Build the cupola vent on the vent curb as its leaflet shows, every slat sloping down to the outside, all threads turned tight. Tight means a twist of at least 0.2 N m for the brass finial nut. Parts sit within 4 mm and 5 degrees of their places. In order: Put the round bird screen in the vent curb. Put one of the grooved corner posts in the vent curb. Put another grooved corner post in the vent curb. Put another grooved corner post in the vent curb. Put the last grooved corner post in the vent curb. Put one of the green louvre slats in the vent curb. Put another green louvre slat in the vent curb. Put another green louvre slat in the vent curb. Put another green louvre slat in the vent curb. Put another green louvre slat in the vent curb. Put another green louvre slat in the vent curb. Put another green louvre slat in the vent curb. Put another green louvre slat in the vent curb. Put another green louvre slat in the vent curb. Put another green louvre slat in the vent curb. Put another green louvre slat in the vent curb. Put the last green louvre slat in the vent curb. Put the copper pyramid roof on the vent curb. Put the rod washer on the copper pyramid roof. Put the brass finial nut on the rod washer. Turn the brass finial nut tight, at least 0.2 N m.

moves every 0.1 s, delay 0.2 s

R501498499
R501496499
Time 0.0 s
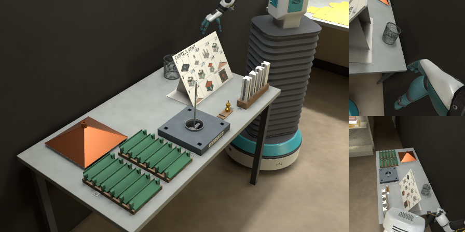C536 R561763849500600500404500473096t515488623i521606624m504606625r487607622l472604602e582648901

R501490499e502493503
R502482499e502484503
R501473500e504477505
R502471500e505476507
R501475500e504479506
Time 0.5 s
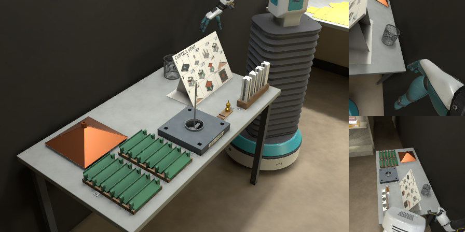C536 R561756849500600500404500473096t515488623i521606624m504606625r487607622l472604602e583641901

R501480499500500501500e501483504
R500480499e501484503
R501479499e501482504
R501478499e501481504
R501479499e501482503
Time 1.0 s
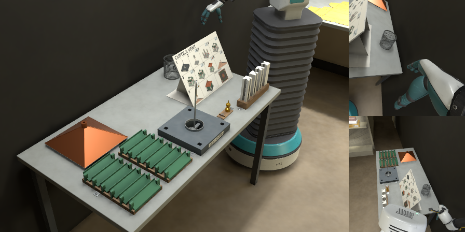C536 R561744850499600499404499473096t515488623i521606624m504606625r487607622l472604602e585630902

R501480499e500483503
R501484499e497486501
Re496492500
hold
hold
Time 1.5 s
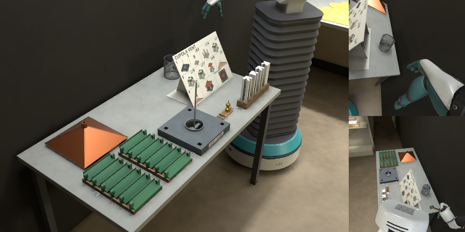C536 R561736850499600499404499473096t515488623i521606624m504606625r487607622l472604602e584621901

hold
hold
hold
hold
Ri501500500r500495501
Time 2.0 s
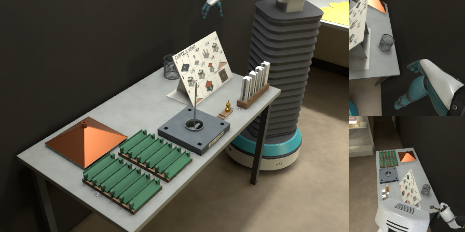C536 R561737850499600499404499473096t515488623i521606624m504606625r487607622l472604602e584622901

Rm501500500r500472499l501485506
Ri502500500m502500500r501440477l505454502
Rr502440452l507436478
Rr504464447l506451454
Rl504479458
Rl501499476
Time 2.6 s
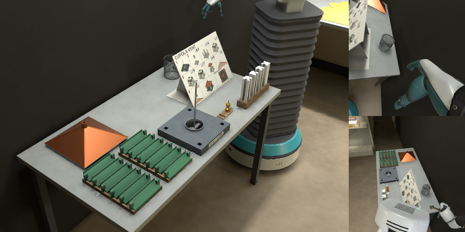C536 R561737850499600499404499473096t515488623i523606624m506606625r490540580l478540585e584622901

hold
Rr500500499 B499502503
Rl501500498 B495510515
B489521531
B485529541
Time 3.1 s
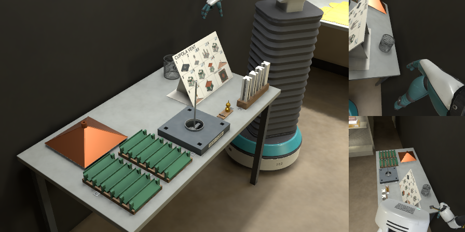C536 R561737847499600499404499472096t515488623i523606624m506606625r490540566l479539561e584622898

B485530541
B489522531
R499499502 B495510515
hold
hold
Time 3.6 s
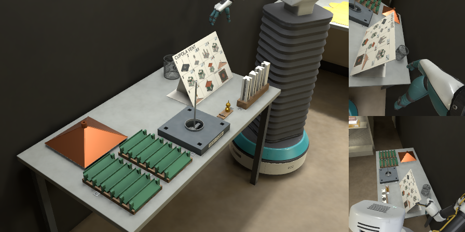C536 R572736822499600500408499460096t515488623i523606624m506606625r490540566l479539560e586622879

hold
hold
hold
hold
hold
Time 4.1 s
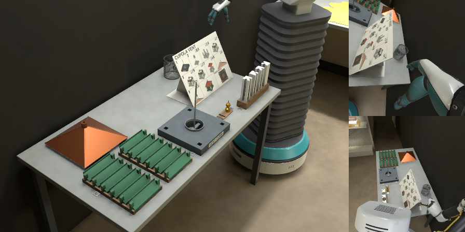C536 R569737825500600499408499461096t515488623i523606624m506606625r490540566l479539560e586622879

hold
hold
hold
hold
R501497498
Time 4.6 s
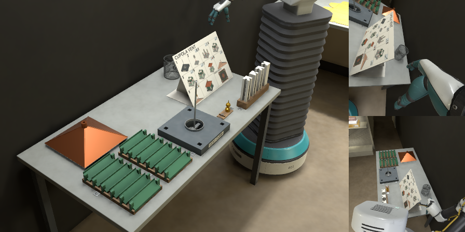C536 R570736825499600499408499461096t515488623i523606624m506606625r490540566l479539560e586622879

R500497499
R498496501499500501500
R496495503498499501500
R494494505498499501500
R493494505498499502500
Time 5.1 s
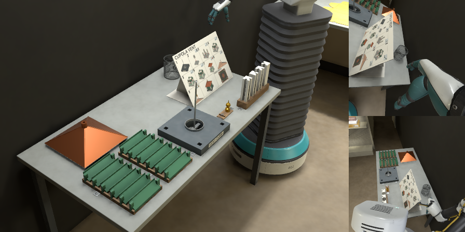C536 R569735825498600498408498460096t515488623i523606624m506606625r490540566l479539560e587622883

R492493505498499502500
R491492506498499503500
R491491508497499503500
R490491509496498503500
R489491510496498504500
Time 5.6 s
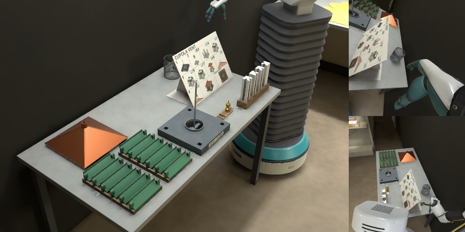C536 R564732829495600494409493459096t515488623i523606624m506606625r490540566l479539560e590627896

R489492511497498504500
R490492512497499505500
R490492512496499505500
R490493513496499506500
R490493513496498506500
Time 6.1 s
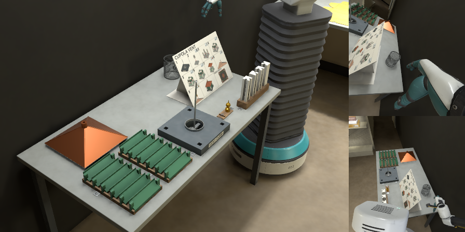C536 R557729835488598487411483457096t515488623i523606624m506606625r490540566l479539560e598637915

R491494513496498506500
R492496513496499507500
R493497513497500507500
R493498513497500507500
R494499511497500507500
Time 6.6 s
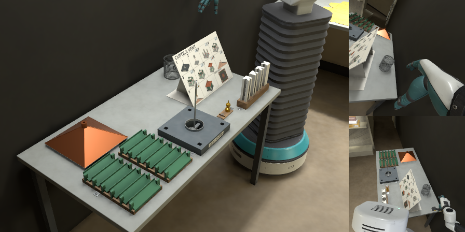C536 R553726842478596481415471456096t515488623i523606624m506606625r490540566l479539560e609651928

R495500510497500508500
R495501509498500508500
R496502508498500507500
R497502507498500506500
R498503505498501506500
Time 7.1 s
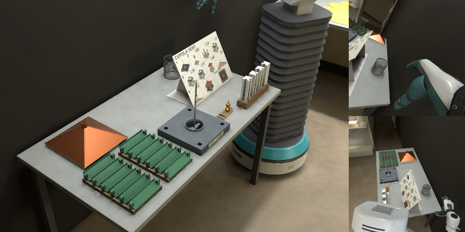C536 R549726848466591477419459458096t515488623i523606624m506606625r490540566l479539560e623671936

R498503504498501506500e523534497
R498504503499501505500e521531495
R499503501499501505500e519530494
R499503500499501504500
R499503500499501504500e514522493
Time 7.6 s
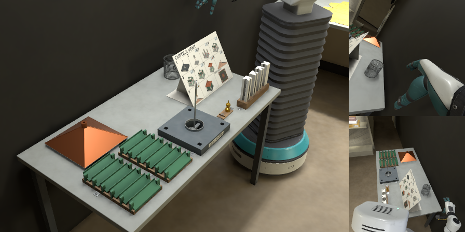C536 R548728852456586474424449460096t515488623i523606624m506606625r490540566l479539560e638692935

R499503499500501503500
R499502499500501502500
R499501498500500502500
hold
hold
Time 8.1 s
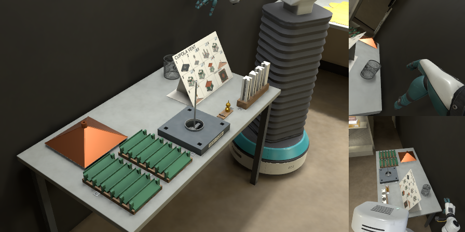C536 R548730852451583474426445461096t515488623i523606624m506606625r490540566l479539560e644701932

hold
hold
R496502499498503499500t500503501i501496501m500496500
R491506498496505497500t500512501i501485501m500488500
R486511492496504495500
R482514486497502494500t500513500i500488500m500488500
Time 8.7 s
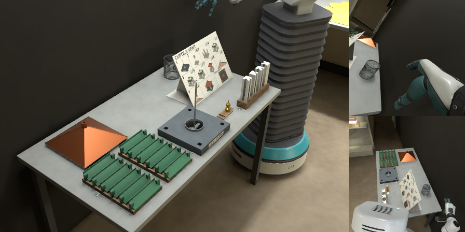C536 R546731853451583474424445466095t515491624i524600626m506602625r490540566l479539560e647709927

R478517482497501493500t500511500i500489500m500488500
R473520474500497493500t500513500i500488500m500488500
R468524465502493494500t500514500i500489500m500488500
R465525456505488495500t500512500i500488500m500488500
R464525451507485495500t500510500i500488500m500488500
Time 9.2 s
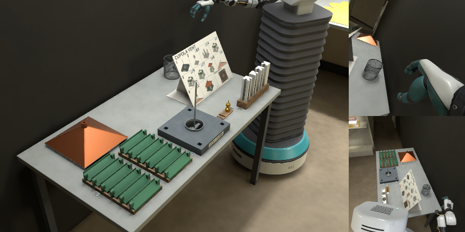C536 R536740844461587470419452467059t515509624i524581626m506584625r490540566l479539560e644730905

R464523449507482497500t500509500i500492500m501488500
R465522449506481499500t500509500i500494500m501495500
R466521449505481500500t500503500m500495500
R467519449504482502500t500503500
R471519452503484503500t500503499i499497499m500496499r500500499
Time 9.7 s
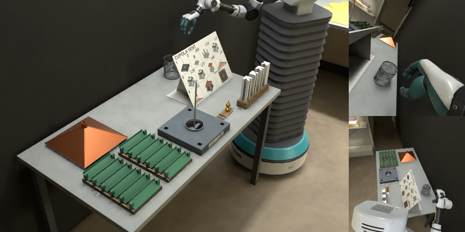C536 R516754815477592469432462437028t515525624i524567626m507569625r490540566l479539560e619734864

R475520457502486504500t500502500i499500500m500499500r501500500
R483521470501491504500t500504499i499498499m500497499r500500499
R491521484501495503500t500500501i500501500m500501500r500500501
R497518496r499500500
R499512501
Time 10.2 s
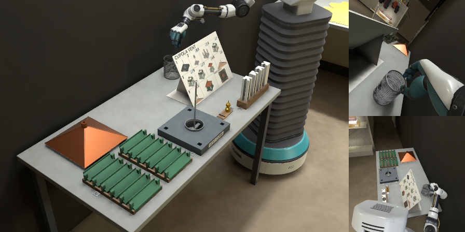C536 R505765795479592466450460423022t515528624i523565625m506565625r490540566l479539559e602721848

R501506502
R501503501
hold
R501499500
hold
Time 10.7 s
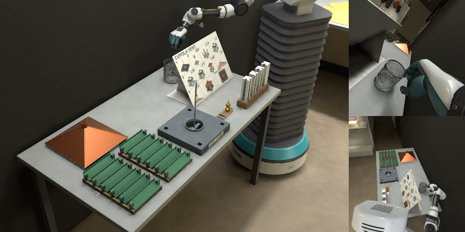C536 R504769795479592467450461423025t515527625i523566625m506567625r490540566l479539559e601720847

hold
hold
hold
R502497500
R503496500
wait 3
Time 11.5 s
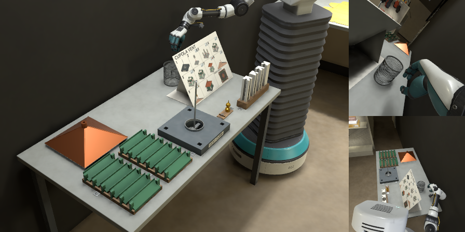C536 R505769795479592467450461423025t515527625i523566625m506567625r490540566l479539559e602721848

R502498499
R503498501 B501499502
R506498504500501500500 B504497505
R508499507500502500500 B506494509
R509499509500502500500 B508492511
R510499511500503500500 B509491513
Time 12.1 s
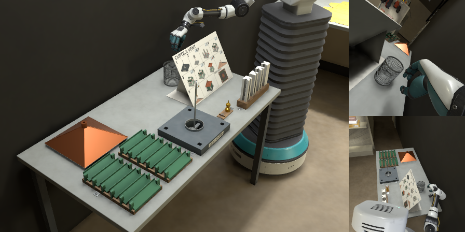C536 R505768795479592467450461423025t515527625i523566625m506567625r490540566l479539559e602722848

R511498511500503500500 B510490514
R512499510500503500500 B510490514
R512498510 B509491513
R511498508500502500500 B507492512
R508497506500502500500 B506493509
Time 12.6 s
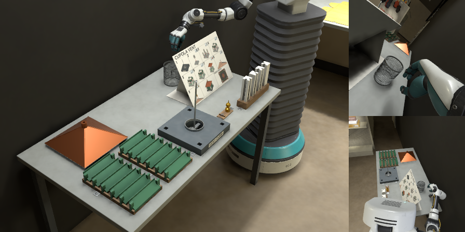C536 R505769795479592467450461423025t515527625i523566625m506567625r490540566l479539559e602728852

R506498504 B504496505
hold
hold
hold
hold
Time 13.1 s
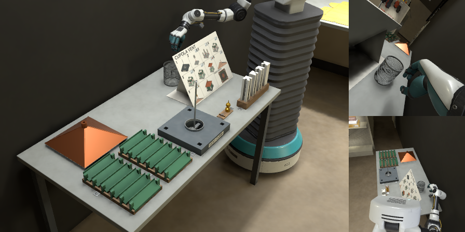C536 R505769795479592467450461423025t515527625i523566625m506567625r490540566l479539559e601731854

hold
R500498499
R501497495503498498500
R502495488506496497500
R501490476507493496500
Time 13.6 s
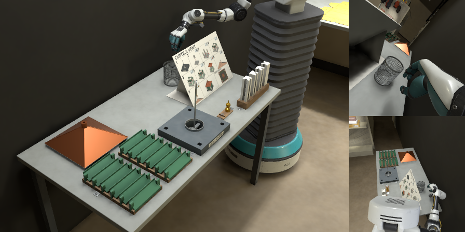C536 R505768795480592467450461422025t515527625i523566625m506567625r490540566l479539559e601731854

R501486466506491497500
R501487464500492500500
R502492467495494503500
R501501478493497504500
R501508489494499503500
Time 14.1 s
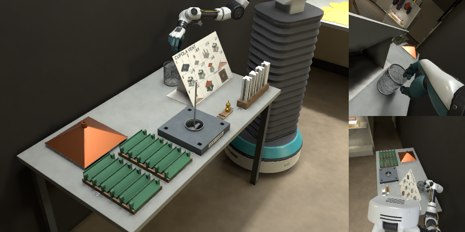C536 R505764779486594469460466415025t515527625i523566625m506567625r490540566l479539559e594724842

R501510497
R501507499
R501503499
hold
hold
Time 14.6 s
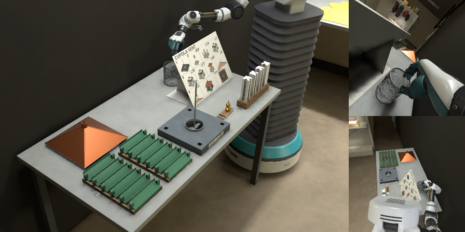C536 R505769776484592464462461416025t515527625i523566625m506567625r490540566l479539559e594723841

hold
R502502500
R502507501
R501512501
R501514500500500501500
R501514500
